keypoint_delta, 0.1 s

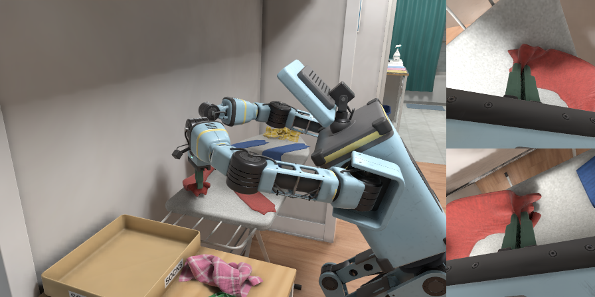R -55 536 1405, 1 100 -1, 55 0 83, 3. L -88 537 1168, -1 100 1, -38 -1 92, 3. Base. Camera 1466, 0 33 95, 100 1 0

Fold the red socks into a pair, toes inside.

R507482498504500503499500495 L507482498503500495499500503 B500500500
